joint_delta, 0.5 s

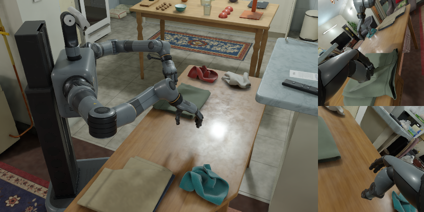R joints 65 90 -67 133 57 -64 74, 559 -209 814, -1 0 -100, 100 -7 -1, 70, tips 17 3 124, 27 90 125, 6 90 125, -16 90 121. L joints 34 69 -25 119 104 -63 -32, 528 156 797, 4 -19 -98, -22 96 -20, 0, tips 17 -50 119, 25 -59 125, 6 -52 122, -13 -51 121. Torso joints 437. Base. Camera 307 -1277 1657, 9 82 -57, 99 -12 -1

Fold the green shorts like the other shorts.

R500500500500500500500499t500500500i500500500m500500500r500500500 L395518549497542536403500t504481490i498521491m500504498r500500500
